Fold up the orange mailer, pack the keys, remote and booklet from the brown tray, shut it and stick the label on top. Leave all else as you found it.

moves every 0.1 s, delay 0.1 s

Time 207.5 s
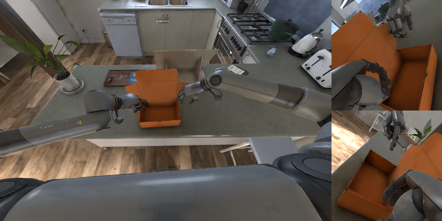C557 R529624344492600502401491514035t517521623i526573625m506573625r485574621e616558278 L462619325505600507439508421000t535423594i530390621m506460565r487463559e374557249 E496557

hold
R501500499
R501499499 L501500499
R501499498 L501500498
hold
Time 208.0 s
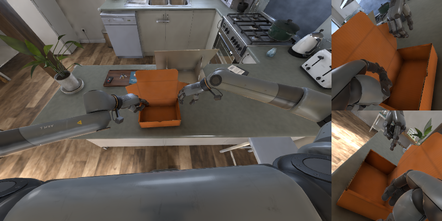C557 R529624343492600502401492514035t517521623i526573625m506573625r485574621e616558278 L462619325505600507439508421000t535423594i530390621m506460565r487463559e374557249 E496557

R500500499
R500500499
hold
hold
Lt500505507m500501503r500500501
Lt498525521i500502501m500502518r501503511
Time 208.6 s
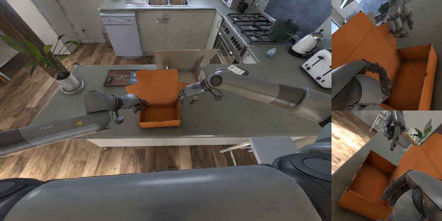C557 R530624343492600501401492514035t517521623i526573625m506573625r485574621e616558278 L462619325505600507439508421000t535423594i530390621m506460565r487463559e374557249 E496557

Lt490561531i500503502m500477550r500493542
Lt487575523i500504503m500445555r497458560
Lt485564509m500434539r495432548
Lt489539497m500452512r495443522
Lt494519495m500478499r497470502
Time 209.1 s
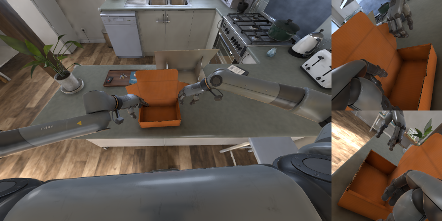C557 R530624343492600501401492514035t517521623i526573625m506573625r485574621e617558278 L462619325505600507439508421074t523494626i529393623m506415625r485430620e374557249 E496557

Lm500493499r499486498
hold
Lm500499500
L498500500500499500500t499491502i500502501m500502500r500501499
L481501501501493499500t499485502i499507501m500508500r501508500
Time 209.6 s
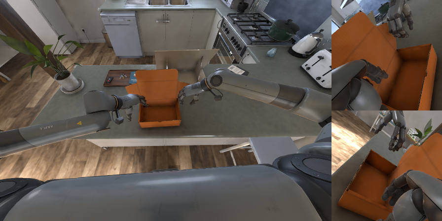C557 R530624343492600501401492514035t517521623i526573625m506573625r485574621e617558278 L463619325505600507439508421096t517513622i529396624m506393625r482394621e374557249 E496557

L461502501502486499500t500482502i499511501m500512500r501511500
L450504500503483499500t500486501i499511500m500512500r501512500
L448504501503482498500t500488500i499509499m500512500r501511500
L450504503503482498500t500487500i499509500m500512500r501511500
L452505509503483499500t500486500i499511500m500512500r501512500
